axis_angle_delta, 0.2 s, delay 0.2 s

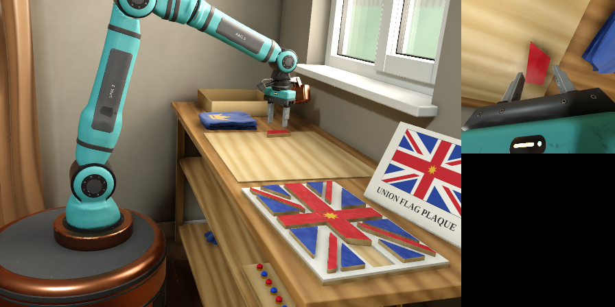R 694 -196 809, 0 1 -100, -12 99 1, 58. Camera -480 -1409 1202, 59 75 -30, 79 -61 5

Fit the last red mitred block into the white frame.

position: 0.1 0.0 -0.9; rotation: -0.01 0.00 -1.00 22.6
